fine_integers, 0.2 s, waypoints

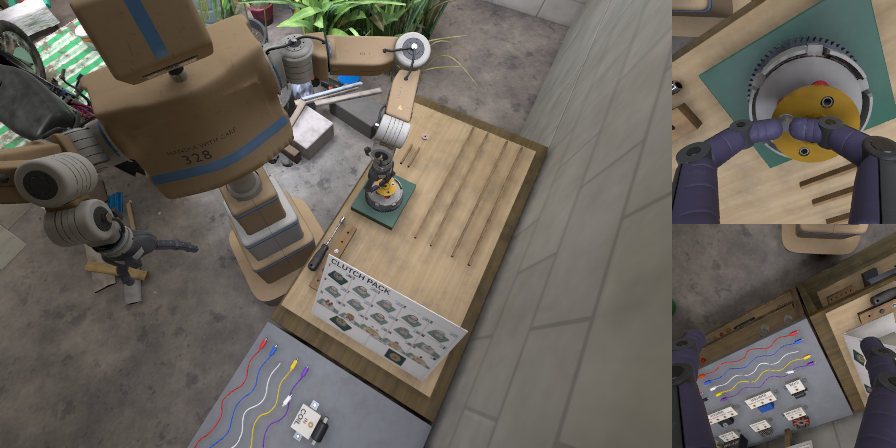R 340 -228 1274, 0 0 -100, 0 100 0, 126, tips 0 -74 146, 0 74 147. L 282 402 956, 0 0 -100, -7 100 0, 4, tips 0 12 130, 0 -9 131. Base. Camera 715 34 1961, -35 16 -92, 49 87 -4
33961,-22760,127419,-14,-31404,8,12610,0,-7440,14611,0,7365,14673,28239,40234,95568,1150,-31376,-65,402,0,1194,13048,0,-869,13093,0,0,0

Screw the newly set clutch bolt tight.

33984,-22750,127395,-12,-31400,2,12610,0,-7436,14613,0,7361,14675,28380,40191,95506,-6893,-30708,25,0,0,125,12435,0,573,12079,6,-1,-2
